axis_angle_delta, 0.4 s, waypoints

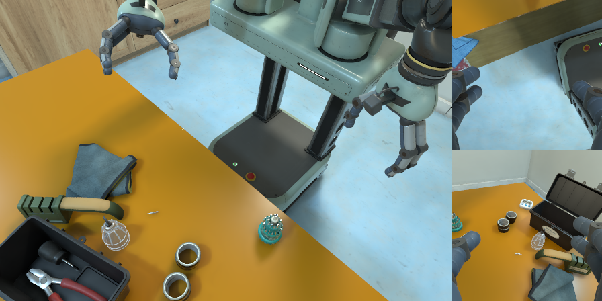R 621 26 294, 59 72 -38, 81 -54 24, 101, tips 0 -60 146, 12 58 147, -12 58 147. L 411 418 247, 1 1 -100, -35 -94 -1, 101, tips 0 60 146, 12 -58 147, -12 -58 147. Camera 846 456 629, -47 -42 -78, -71 71 5

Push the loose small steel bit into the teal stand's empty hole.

right position: -2.4 -4.8 -7.4; rotation: -0.51 0.81 -0.27 30.3; gripper: 8.3; thumb: 0.0 1.0 0.0; index: 0.0 -1.1 0.0; middle: 0.0 -1.1 0.0
left position: 7.9 -6.7 -2.7; rotation: 0.00 0.01 -1.00 33.0; gripper: 7.6; thumb: 0.0 -1.0 -0.1; index: 0.0 1.8 -0.6; middle: 0.0 1.8 -0.6
